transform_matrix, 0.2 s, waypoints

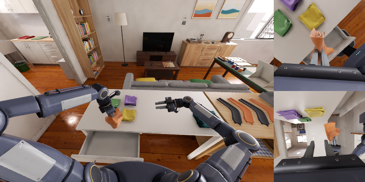R 523 -128 1038, 0 97 -24, -100 0 0, 31. L 400 188 1079, 9 -8 -99, -77 -63 -2, 8. Base. Camera 57 4 1597, 75 4 -66, 5 -100 0
right matrix: 0.000 -1.000 -0.003 0.523 -0.242 -0.003 0.970 -0.128 -0.970 0.001 -0.242 1.038; gripper: 0.031
left matrix: 0.628 -0.773 0.095 0.400 -0.769 -0.634 -0.083 0.188 0.124 -0.020 -0.992 1.079; gripper: 0.008
base: 0.000 0.000 0.000

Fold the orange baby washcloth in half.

left matrix: 0.720 -0.690 0.076 0.385 -0.687 -0.724 -0.065 0.208 0.100 -0.005 -0.995 1.063; gripper: 0.006
